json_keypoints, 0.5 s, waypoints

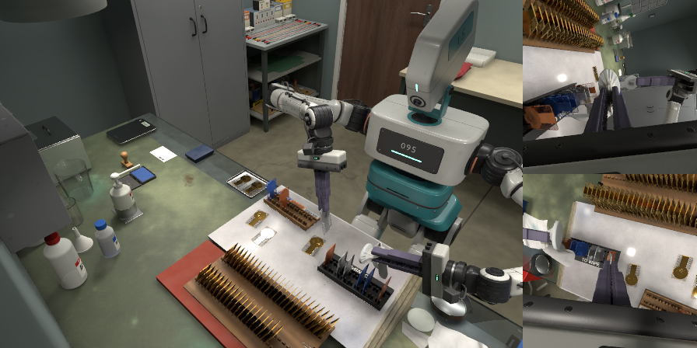R 471 -86 244, 18 27 -94, 12 -96 -25, 1. L 491 101 199, 11 -96 -26, -6 -27 96, 10. Base. Camera 1140 313 942, -57 -55 -60, -68 73 -3
{"right": {"points": [449.5, -118.6, 357.9, 470.0, -75.8, 247.1, 472.5, -95.7, 241.9]}, "left": {"points": [477.9, 216.4, 230.5, 490.4, 97.4, 213.6, 492.1, 105.2, 185.2]}, "base": [0.0, 0.0, 0.000]}

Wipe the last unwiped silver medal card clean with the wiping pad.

{"right": {"points": [449.4, -118.9, 357.9, 469.9, -76.4, 247.1, 472.4, -95.6, 242.0]}, "left": {"points": [449.7, 119.7, 232.9, 462.5, 2.0, 211.2, 463.6, 7.3, 191.9]}, "base": [-0.4, 0.1, 0.000]}
